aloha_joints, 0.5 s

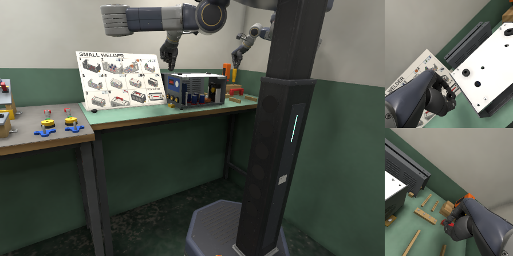R joints 80 82 -79 114 67 -72 34, 463 -316 1037, 0 0 -100, 100 -1 0, 0, tips 12 38 123, 19 47 124, 7 44 68, -10 41 60, -21 40 55. L joints 60 85 -83 127 59 -79 57, 426 168 1031, 0 1 -100, -99 16 0, 11, tips 15 -29 124, 15 -65 125, 7 -45 62, -10 -43 56, -22 -42 51. Torso joints 600. Base. Camera -550 689 1104, 78 -53 -34, -55 -83 5
[1.050, 1.482, -1.440, 2.209, 1.031, -1.371, 1.000, 0.11, 0.015, -0.029, 0.124, 0.015, -0.065, 0.125, 0.007, -0.045, 0.062, -0.010, -0.043, 0.056, -0.022, -0.042, 0.051, 1.394, 1.432, -1.381, 1.983, 1.168, -1.255, 0.593, 0.00, 0.012, 0.038, 0.123, 0.019, 0.047, 0.124, 0.007, 0.044, 0.068, -0.010, 0.041, 0.060, -0.021, 0.040, 0.055, 0.600, 0.000, 0.000, 0.000]

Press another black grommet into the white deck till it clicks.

[0.773, 1.525, -1.438, 2.194, 1.018, -1.437, 1.156, 0.00, 0.016, -0.043, 0.120, 0.017, -0.051, 0.121, 0.007, -0.045, 0.062, -0.010, -0.044, 0.055, -0.022, -0.042, 0.051, 1.394, 1.434, -1.379, 1.985, 1.169, -1.256, 0.594, 0.00, 0.014, 0.040, 0.122, 0.019, 0.050, 0.124, 0.007, 0.044, 0.068, -0.010, 0.041, 0.060, -0.021, 0.041, 0.055, 0.600, 0.000, 0.000, 0.000]
